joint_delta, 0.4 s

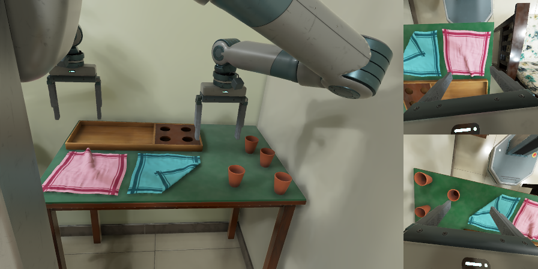R joints -13 65 -7 123 58 -87 34, 363 -474 201, 0 -1 -100, 3 100 -1, 121. L joints 58 11 -82 95 -121 94 -98, 521 -38 203, 0 0 -100, -3 100 0, 117. Torso joints 945. Base. Camera -385 -221 591, 86 -23 -45, -21 -97 9

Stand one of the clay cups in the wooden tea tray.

R449466527496392514637489 L467523524512479496629483 B500500500
